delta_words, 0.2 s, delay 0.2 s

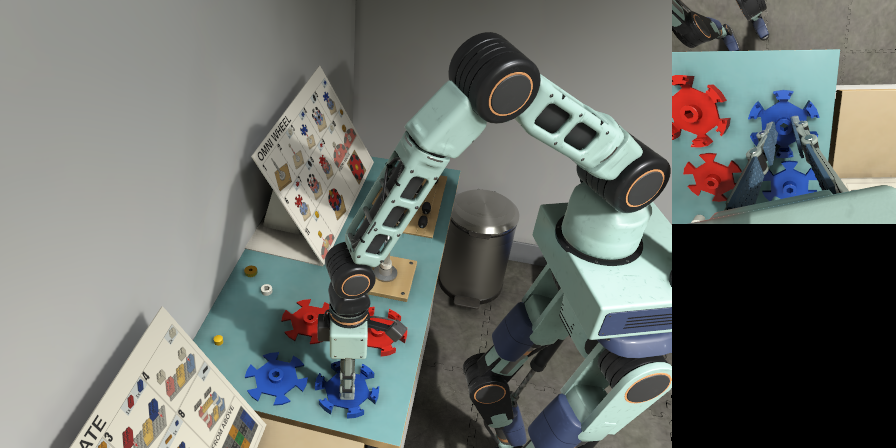R 23 968 703, 0 100 0, -2 0 -100, 27. Base. Camera 996, 0 65 76, 100 0 0

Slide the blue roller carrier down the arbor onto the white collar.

R right 7 up 30 away 23 close 27
